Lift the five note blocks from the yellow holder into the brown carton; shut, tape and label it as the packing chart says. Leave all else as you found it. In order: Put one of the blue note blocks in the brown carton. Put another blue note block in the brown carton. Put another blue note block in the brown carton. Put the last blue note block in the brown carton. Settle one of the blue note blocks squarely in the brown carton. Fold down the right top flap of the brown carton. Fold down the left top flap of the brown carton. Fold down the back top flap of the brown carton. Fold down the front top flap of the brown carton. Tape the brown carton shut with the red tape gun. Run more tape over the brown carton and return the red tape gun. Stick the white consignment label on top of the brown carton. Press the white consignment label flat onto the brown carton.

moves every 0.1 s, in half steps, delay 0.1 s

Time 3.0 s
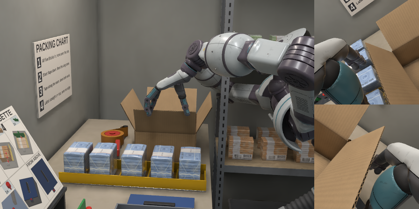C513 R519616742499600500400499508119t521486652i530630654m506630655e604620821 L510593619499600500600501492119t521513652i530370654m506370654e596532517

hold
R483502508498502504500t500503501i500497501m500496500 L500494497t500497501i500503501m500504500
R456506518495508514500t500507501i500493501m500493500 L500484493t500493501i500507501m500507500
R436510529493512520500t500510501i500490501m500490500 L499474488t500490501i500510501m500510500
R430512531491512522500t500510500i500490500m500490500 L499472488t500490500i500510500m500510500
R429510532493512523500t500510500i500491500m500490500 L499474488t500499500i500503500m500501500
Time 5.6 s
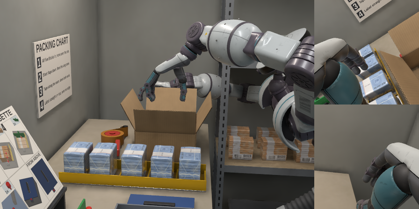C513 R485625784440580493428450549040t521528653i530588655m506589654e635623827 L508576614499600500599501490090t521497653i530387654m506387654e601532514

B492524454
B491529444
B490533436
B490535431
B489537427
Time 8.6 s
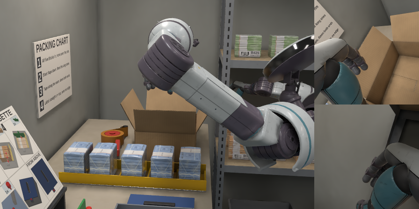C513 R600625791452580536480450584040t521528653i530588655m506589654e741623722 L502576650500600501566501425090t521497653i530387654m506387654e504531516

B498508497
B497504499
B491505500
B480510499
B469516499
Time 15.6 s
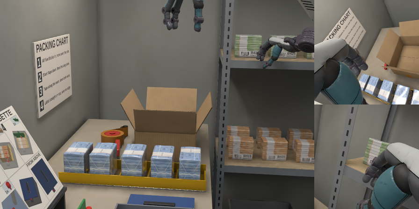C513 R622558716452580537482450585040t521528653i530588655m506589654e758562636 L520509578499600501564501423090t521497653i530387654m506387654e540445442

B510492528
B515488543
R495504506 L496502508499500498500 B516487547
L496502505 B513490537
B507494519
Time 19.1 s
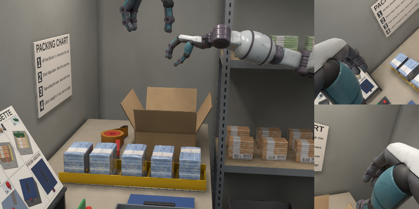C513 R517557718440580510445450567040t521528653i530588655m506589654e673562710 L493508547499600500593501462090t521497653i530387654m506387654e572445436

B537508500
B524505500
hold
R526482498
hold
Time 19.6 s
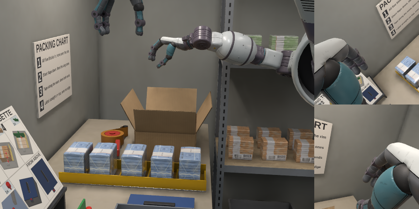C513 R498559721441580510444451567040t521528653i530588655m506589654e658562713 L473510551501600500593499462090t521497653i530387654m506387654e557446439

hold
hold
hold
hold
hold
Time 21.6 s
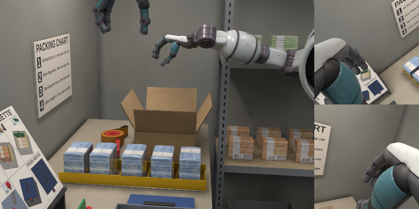C513 R502557720441580510445450567040t521528653i530588655m506589654e659561712 L475509536498600506596503471090t521497653i530387654m506387654e563452426

L499510443507488500500
L499514443509488498500
L500516444510488500500e516556442
L503520445510488500500
L506524445510488500500
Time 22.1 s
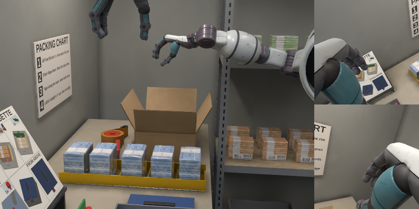C513 R502557720441580510445450567040t521528653i530588655m506589654e659561712 L475512520497599515598505483090t521497653i530387654m506387654e568463413

L507526450512490499500
L507530457513490497500
L506534462513490497500
L510536470513492497500
L511538479513492497500
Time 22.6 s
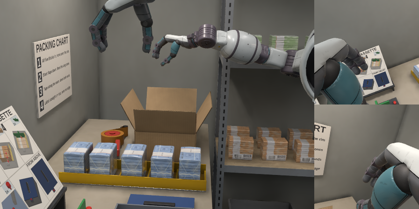C513 R502557720440580510445450567040t521528653i530588655m506589654e659561712 L477519509497596527600506493090t521497653i530387654m506387654e571481399

L513540487515494496500
L514542495516494498500
L514542505516496498500
L511538511516498498500
L505536514513498497500
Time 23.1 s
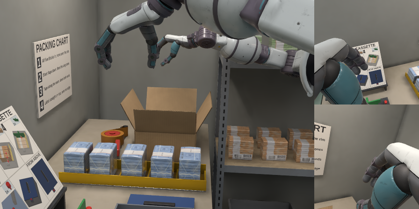C513 R502557720441580510445450567040t521528653i530588655m506589654e659561712 L480529508497591540600505498090t521497653i530387654m506387654e570506391

L493534510512496499500
L478532504510496497500e470586508
L464530500508496497500e465588514
L456532498505496496500e462584519
L451536505503498498500e450588533
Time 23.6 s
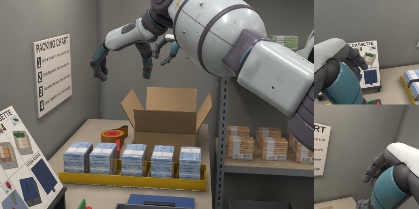C513 R502557720441580510445450567040t521528653i530588655m506589654e659561712 L476537510497587549600503502090t521497653i530387654m506387654e563531391

L450540513500498497500e446584541
L450544523499500496500e442578547
L454552535495502494500e441572551
L457558546492502493500e437566559
L459554554492502496500e437558566
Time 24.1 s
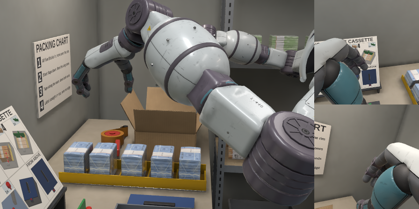C513 R502557720441580510445450567040t521528653i530588655m506589654e659562712 L464547514501587549600498502090t521497653i530387654m506387654e549552402

L463556561489504496500e437552569
L470552569488506497500e438544573
L473544573486506498500e439534575
L477538578487506500500e442526575
L481536580486508501500e443522577
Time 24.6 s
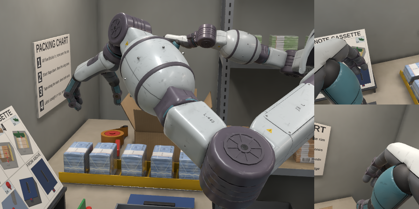C513 R502557720441580511445450567040t521528653i530588655m506589654e659561712 L455561531507592539600494497090t521497653i530387654m506387654e533564420

L485530582486508501500e447516579
L490522583484508502500e450508579
L494518580484508502500e453502577
L497518578484508502500e456500574
L497512575485508504500e459496572
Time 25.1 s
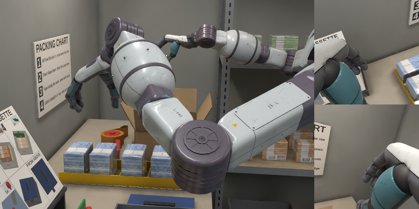C513 R502557720441580510445450567040t521528653i530588655m506589654e659561712 L452568552509596526599493491090t521497653i530387654m506387654e519567440

L499504571485508507500e464492568
L501506567485508507500e469490564
L503500563486506505500e471486560
L504498558486506505500e474486555
L503500550488506507500e478488550
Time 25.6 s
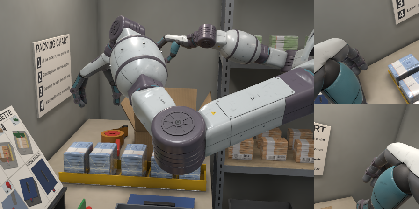C513 R502557720441580510445450567040t521528653i530588655m506589654e659561712 L452569569506599513599496485090t521497653i530387654m506387654e510565457

L505496546489506506500e482488546
L503496540491504504500e484486542
L505496536491504504500e487486535
L505498529492502506500
L503496523494502505500
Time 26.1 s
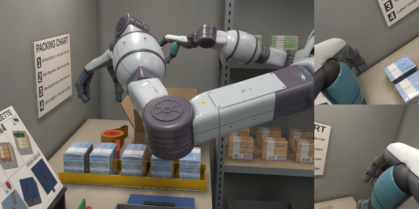C513 R502557720441580510445450567040t521528653i530588655m506589654e659561712 L452569579502600503598498481090t521497653i530387654m506387654e505561469

L502496519497502502500
L503498513497502502500
L502500506
hold
hold
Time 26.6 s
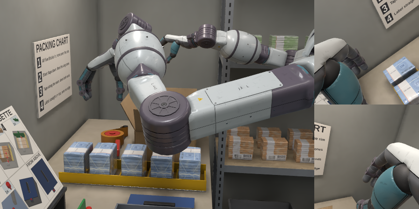C513 R502557720441580510445450567040t521528653i530588655m506589654e659561712 L453568583500600500598500480090t521497653i530387654m506387654e503560474

R482482471501488512500 L482524516500498500500
R464460437501472524500 L463550534
R453438405499458538500 L453568544500496500500
R452418388498450547500 L452564542500496500500e498516537
R467404374497446552500 L453564541500496500500
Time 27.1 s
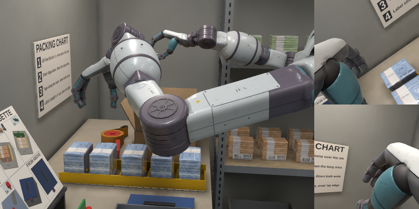C513 R494547706426567497442439555040t521528653i530588655m506589654e659563712 L446578589500600500598500482090t521497653i530387654m506387654e503563479

R487396371496446554500e485542487 L454562538501496502500
R510396371495446556500e481558479 L456564541
R528398378495446556500e485544484 L456562541501496502500
R545404385497448555500 L454564542501496502500
R561406393497448555500 L453564541
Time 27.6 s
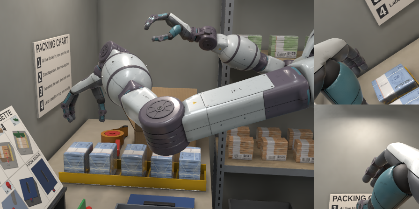C513 R495520672414529458456416532040t521528653i530588655m506589654e655573709 L434594599501600500599499486090t521497653i530387654m506387654e503567490

R581410402495448559500e502486506 L455564540501498502500
R600408413492448562500e493506498 L458560537501496504500
R619412429488448567500e484528489 L469562529
R630412453481450567500 L479558519
R621416500459446552500 L489558509501498502500
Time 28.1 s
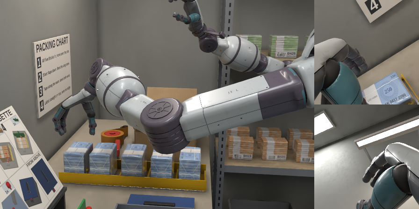C513 R517497650433489427489404525040t521528653i530588655m506588654e654574708 L424608608501600500599499488090t521497653i530387654m506387654e504571503

R602416545439438529500 L498552504
R579424573432430510500e467556473 L500530500
R561434579432426500500e468554472
R550446585435422497500e469548473 L500502500
R545454592437420500500e472542473
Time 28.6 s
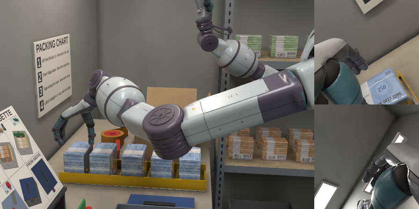C513 R545474663486436425481427566040t521528653i530588655m506588654e649586703 L423618609500600500599500489090t521497653i530387654m506387654e506576505

R537470598437420503500e472542473
R532480601436418509500
R525494605437416513500
R519502604439416516500
R511514600441414522500
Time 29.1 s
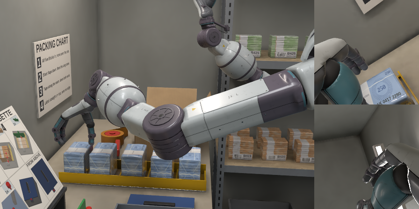C513 R555467690530408474434460563040t521528653i530588655m506588654e642595697 L423618609500600500599500489090t521497653i530387654m506387654e506576505

R503524596441414528500
R491534590440414531500
R482542582441414535500e455542454
R474548571442414539500
R468554560441416545500
